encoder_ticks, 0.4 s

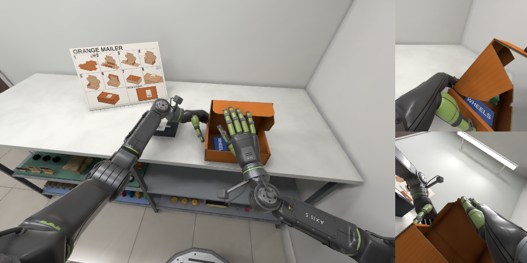R joints 30 41 -66 123 -57 -51 82, 492 -63 929, 89 18 -43, 37 28 89, 24, tips 55 104 75, 27 144 97, 5 141 114, -16 132 110, -40 123 85. L joints 47 12 -26 60 82 -71 0, 572 11 859, -40 -70 -59, -87 50 0, 96, tips 16 13 123, 22 -104 125, 3 -108 125, -13 -108 121, -28 -105 101. Torso joints 367. Base. Head 7 46. Camera 102 9 1337, 69 8 -72, 12 -99 0
2386,2512,1295,3450,1401,1462,2977,24,55,104,75,27,144,97,5,141,114,-16,132,110,-40,123,85,2583,2186,1756,2734,2982,1242,2050,96,16,13,123,22,-104,125,3,-108,125,-13,-108,121,-28,-105,101,367,0,0,2048,2126,2569

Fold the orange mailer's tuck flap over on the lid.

2404,2503,1285,3405,1455,1480,2987,28,55,104,75,27,143,97,4,152,104,-17,138,105,-40,122,85,2583,2185,1755,2731,2983,1240,2046,96,15,14,123,22,-112,120,3,-108,125,-12,-108,121,-28,-106,102,367,0,0,2048,2126,2569
